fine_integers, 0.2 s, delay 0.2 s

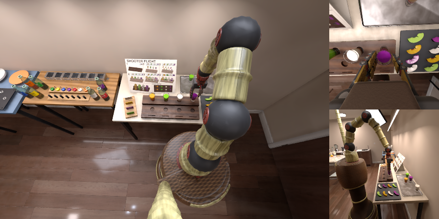R 457 -267 148, 0 0 -100, -40 -92 0, 48. Camera 35 164 1020, 40 -16 -90, -37 -93 0
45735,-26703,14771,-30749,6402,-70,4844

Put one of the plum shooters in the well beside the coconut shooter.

45676,-26467,14345,-30757,6403,-89,4379
